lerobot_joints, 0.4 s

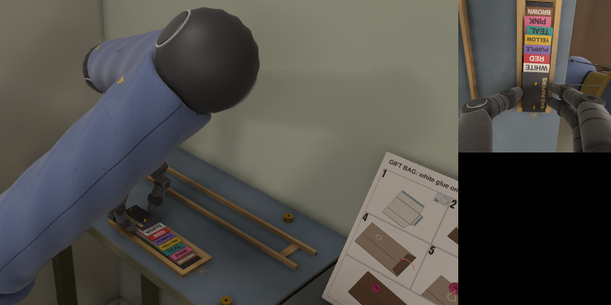R joints 142 25 -110 133 -60 36 6, 487 -24 41, 1 0 -100, -97 -25 -1, 46, tips 0 -35 177, 15 34 178, -15 34 178. Torso joints 386. Base. Camera 90 -1007 775, 46 74 -48, 86 -51 4
{"j1.pos": 141.8, "j2.pos": 24.5, "j3.pos": -109.6, "j4.pos": 133.0, "j5.pos": -59.9, "j6.pos": 35.6, "j7.pos": 5.6, "grip.pos": 30, "thumb_x.pos": 0.0, "thumb_y.pos": -34.8, "thumb_z.pos": 176.7, "index_x.pos": 15.2, "index_y.pos": 33.6, "index_z.pos": 178.1, "middle_x.pos": -15.2, "middle_y.pos": 34.3, "middle_z.pos": 178.3, "t1.pos": 385.6, "forward.pos": 0.0, "left.pos": 0.0, "turn_left.pos": 0.0}

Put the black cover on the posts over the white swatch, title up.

{"j1.pos": 141.8, "j2.pos": 24.5, "j3.pos": -109.6, "j4.pos": 133.0, "j5.pos": -59.9, "j6.pos": 35.7, "j7.pos": 5.6, "grip.pos": 36, "thumb_x.pos": 0.0, "thumb_y.pos": -39.5, "thumb_z.pos": 176.8, "index_x.pos": 15.2, "index_y.pos": 38.1, "index_z.pos": 178.2, "middle_x.pos": -15.2, "middle_y.pos": 37.8, "middle_z.pos": 178.3, "t1.pos": 385.6, "forward.pos": 0.0, "left.pos": 0.0, "turn_left.pos": 0.0}
